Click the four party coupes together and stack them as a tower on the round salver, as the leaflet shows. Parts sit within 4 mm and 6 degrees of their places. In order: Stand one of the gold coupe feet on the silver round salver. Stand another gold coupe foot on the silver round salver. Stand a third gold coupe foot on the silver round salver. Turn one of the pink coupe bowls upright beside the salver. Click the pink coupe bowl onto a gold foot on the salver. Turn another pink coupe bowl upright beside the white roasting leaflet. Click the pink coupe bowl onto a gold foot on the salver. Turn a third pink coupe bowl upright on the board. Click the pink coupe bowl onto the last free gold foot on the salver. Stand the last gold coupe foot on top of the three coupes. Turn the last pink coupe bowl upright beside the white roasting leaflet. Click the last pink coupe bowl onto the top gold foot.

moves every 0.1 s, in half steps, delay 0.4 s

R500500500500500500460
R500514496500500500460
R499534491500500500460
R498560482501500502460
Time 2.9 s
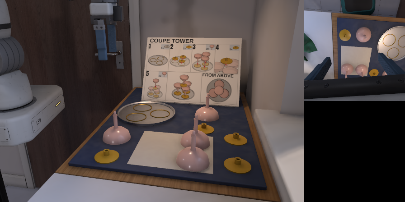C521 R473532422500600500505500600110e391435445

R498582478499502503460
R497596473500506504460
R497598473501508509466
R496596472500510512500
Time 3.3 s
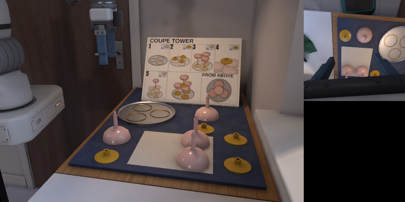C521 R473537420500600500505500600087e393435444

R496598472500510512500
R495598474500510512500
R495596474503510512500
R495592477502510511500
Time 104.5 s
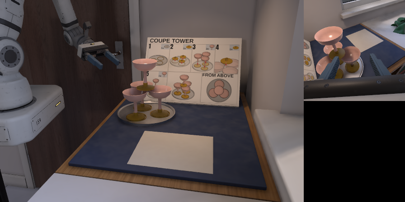C521 R462554487569541440435500424070e404445487

hold
hold
hold
hold
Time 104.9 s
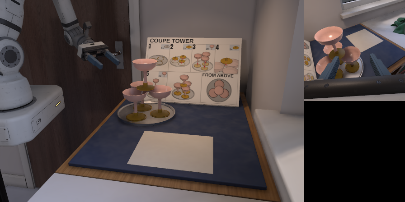C521 R463554487569541440434500424070e404445487

hold
hold
hold
hold
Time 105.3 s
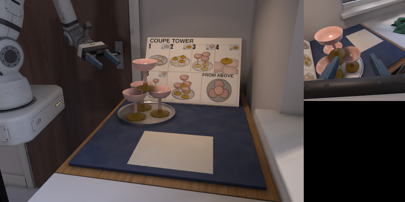C521 R463554487569541440434500425070e404445487

done
